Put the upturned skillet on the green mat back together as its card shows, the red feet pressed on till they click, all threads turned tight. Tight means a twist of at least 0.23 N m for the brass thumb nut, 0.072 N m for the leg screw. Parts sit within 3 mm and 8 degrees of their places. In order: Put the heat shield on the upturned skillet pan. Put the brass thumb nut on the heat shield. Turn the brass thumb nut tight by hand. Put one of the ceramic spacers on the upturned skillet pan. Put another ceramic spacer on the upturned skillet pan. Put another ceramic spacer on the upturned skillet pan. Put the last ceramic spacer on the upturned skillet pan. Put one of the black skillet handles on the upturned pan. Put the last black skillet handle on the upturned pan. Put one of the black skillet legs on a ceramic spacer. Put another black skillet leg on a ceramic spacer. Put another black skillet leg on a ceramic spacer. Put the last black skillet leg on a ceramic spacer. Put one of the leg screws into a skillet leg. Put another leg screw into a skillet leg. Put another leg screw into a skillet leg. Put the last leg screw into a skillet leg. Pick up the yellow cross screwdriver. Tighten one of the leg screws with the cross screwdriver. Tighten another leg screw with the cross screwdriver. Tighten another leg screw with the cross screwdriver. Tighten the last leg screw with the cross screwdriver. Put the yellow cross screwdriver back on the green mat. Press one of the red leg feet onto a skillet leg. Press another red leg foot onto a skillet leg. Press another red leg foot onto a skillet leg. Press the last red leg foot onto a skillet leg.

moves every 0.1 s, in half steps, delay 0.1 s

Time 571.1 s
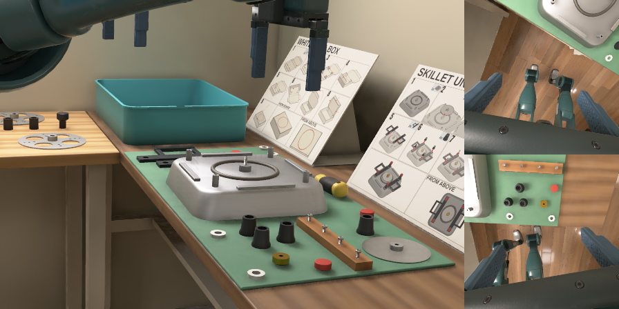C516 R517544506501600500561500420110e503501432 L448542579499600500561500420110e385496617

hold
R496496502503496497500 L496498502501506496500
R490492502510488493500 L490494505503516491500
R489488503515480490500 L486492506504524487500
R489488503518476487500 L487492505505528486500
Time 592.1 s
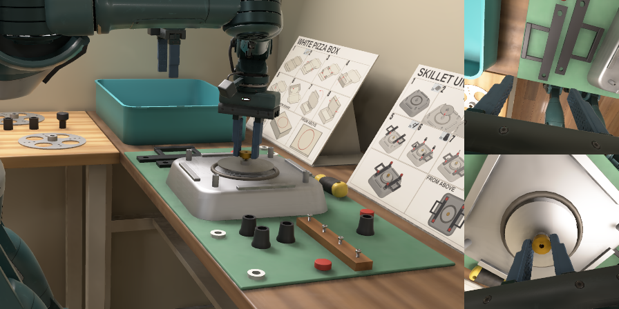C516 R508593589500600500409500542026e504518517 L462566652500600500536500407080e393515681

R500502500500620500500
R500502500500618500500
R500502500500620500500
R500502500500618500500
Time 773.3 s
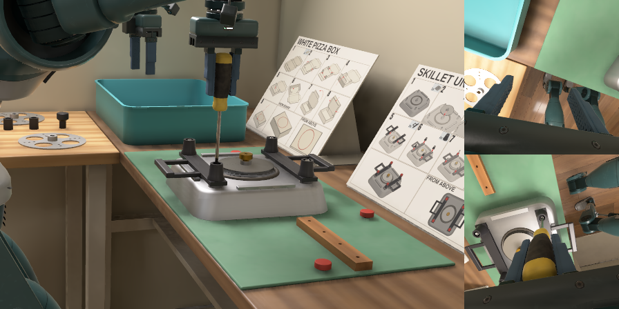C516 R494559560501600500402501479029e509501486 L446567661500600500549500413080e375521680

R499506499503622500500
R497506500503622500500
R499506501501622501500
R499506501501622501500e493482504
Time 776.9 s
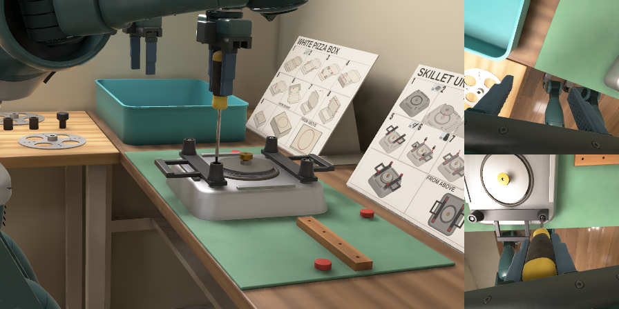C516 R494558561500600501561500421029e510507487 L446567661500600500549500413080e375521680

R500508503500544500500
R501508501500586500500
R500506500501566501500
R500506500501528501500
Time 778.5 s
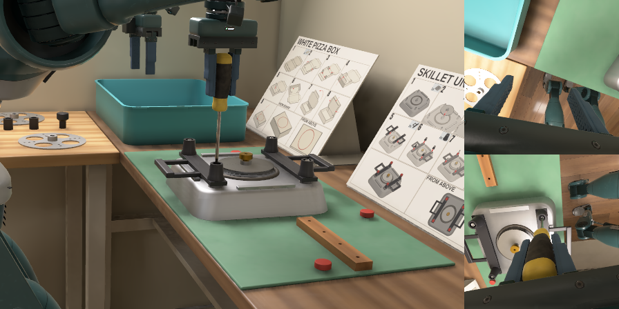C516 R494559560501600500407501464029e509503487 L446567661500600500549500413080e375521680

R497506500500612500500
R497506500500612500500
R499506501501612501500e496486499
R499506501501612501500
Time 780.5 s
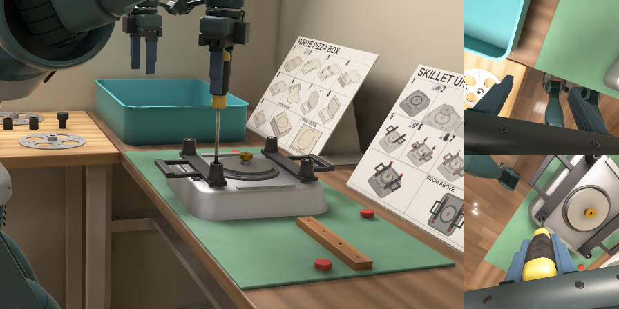C516 R493558560500600500519500598029e507495486 L447566661500600500549500413080e375521680

R501500499499380499500
R500500500500380500500
R500500500500382500500
R503500500500380500500e504514498
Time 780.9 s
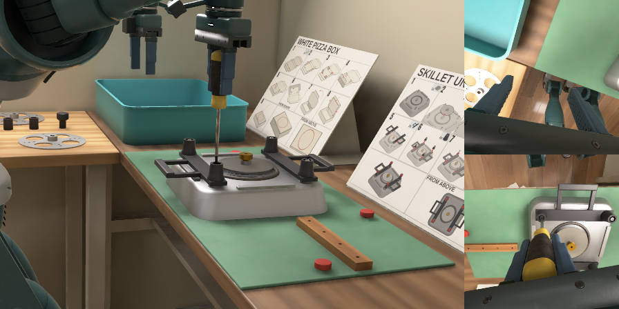C516 R493558560501600500436500577029e508498486 L446567661500600500549500413080e375521680

R503500500500380500500
R501500501500380500500
R501500501500380500500e504512501
R500500500500378500500
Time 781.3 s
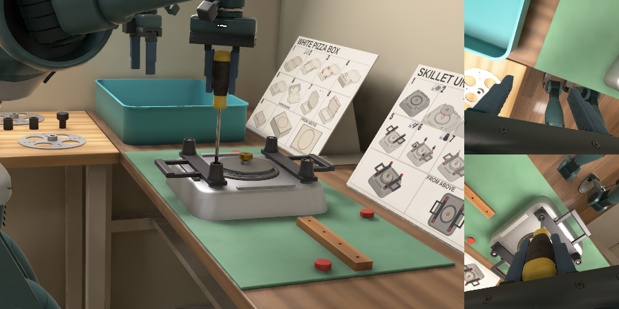C516 R494558560501600500400501499029e509502486 L446567661500600500549500413080e375521680

R499500501500380500500
R499500501500380500500e503512500
R500500503500380500500
R500500503500382500500
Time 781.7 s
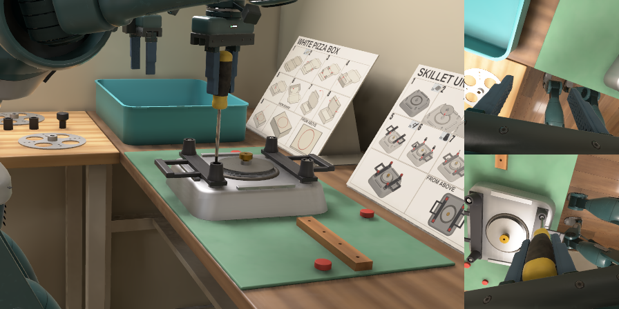C516 R494558561501600500439501421029e510505487 L446567661500600500549500413080e375521680

R500502500500382500500e502510504
R500500500500380500500
R497500500500378500500
R497502500500388500500
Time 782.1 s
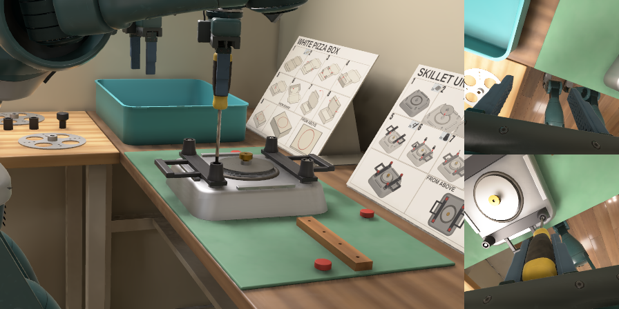C516 R494558561501600501523501403029e510507487 L446567661500600500549500413080e375521680

R500508500500430500500
R500510500500482500500e500500500
R501508501500544500500e499492499
R501508501500586500500e499492499
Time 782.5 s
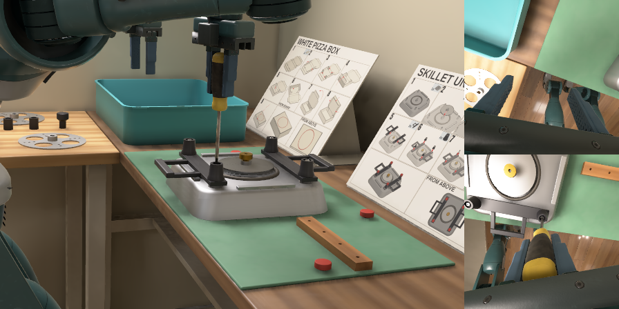C516 R494559561501600500568500427029e511509487 L446566661500600500549500413080e375521680

R501506501501566501500
R500506500501528501500
hold
hold
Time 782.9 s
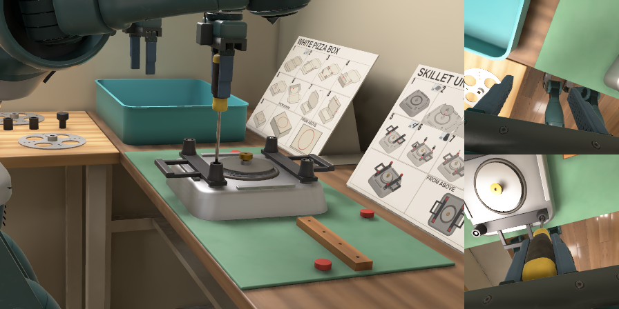C516 R494559561500600500533500406029e511508487 L446566661500600500549500413080e375521680

R500506500500550500500
R500506500500598500500
R500506500500618500500e498492496
R500506500503620500500
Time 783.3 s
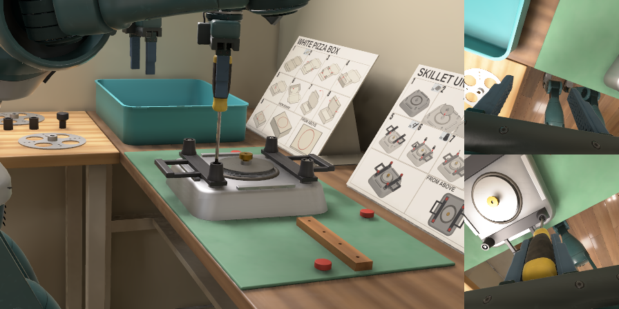C516 R494559561501600500499500400029e511507487 L446567661500600500549500413080e375521680

R499506499503622500500e496488496
R500508500501622501500
R500508500501620501500
R500508500501620501500e496488499
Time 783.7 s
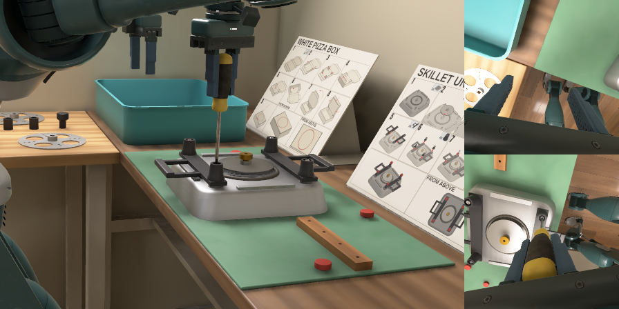C516 R494559560501600500422501438029e510505487 L446566661500600500549500413080e375521680

R499508499501622501500e496486496
R497508500500622500500e497488497
R497508500500622500500e497490500
R499508501501620501500e497490497
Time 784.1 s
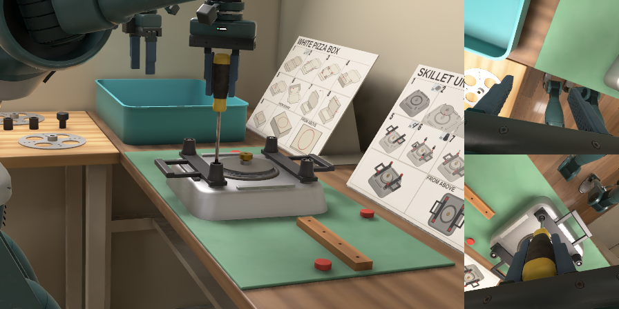C516 R494559560501600500402501521029e509502487 L446567661500600500549500413080e375521680

R499508501501622501500e497488497
R499508501501622501500e496486499
R499508501501622501500
R499508501501620501500
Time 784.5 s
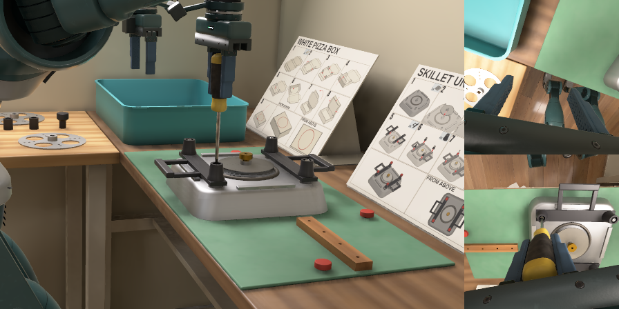C516 R494559560501600500454501589029e508498487 L446566661500600500549500413080e375521680

R499508501501620501500
R497508503500622500500
R497508503500622500500e494482503
R499508501501614501500e493482499
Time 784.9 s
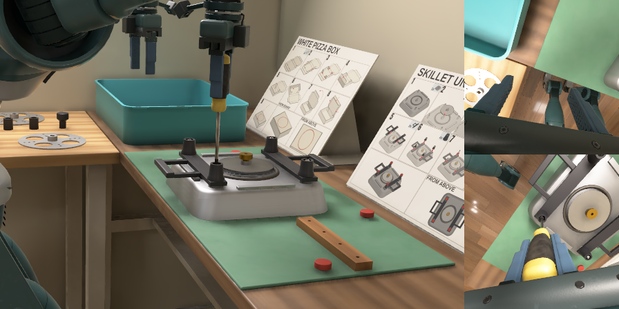C516 R493559560501600499539500592029e507496487 L446566661500600500549500413080e375521680

R500506500501572501500
R500506500501528501500
hold
R500506500501504501500
